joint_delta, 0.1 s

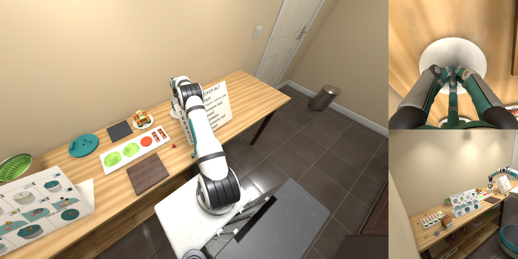R joints 19 66 54 0 60 -127, 728 -237 880, 0 -1 -100, -30 95 -1, 11, tips 0 -12 147, 10 -3 149, 7 11 147, -9 12 147, -13 -4 148. Torso joints 723. Base. Camera 3 141 1662, 50 -36 -79, -59 -81 0

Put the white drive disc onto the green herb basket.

R500502499501499499489t500512495i487504490m492488492r509488492l514505491 B500500500
